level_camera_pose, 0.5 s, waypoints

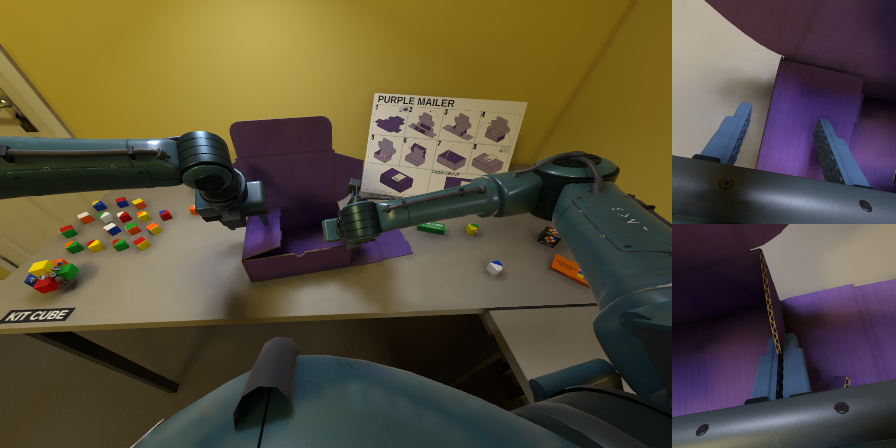R 17 411 406, -12 76 64, 98 -1 20, 2. L -192 333 360, -9 90 42, 98 0 21, 60. Base. Head -13 43. Camera 445, 0 69 73, 100 0 0
R504603351488576564598499520002 L452583340491590542598500521060 B500500500 E500500

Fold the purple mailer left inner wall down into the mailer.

R504606352488575565598498520000 L453599340491591541598500520060
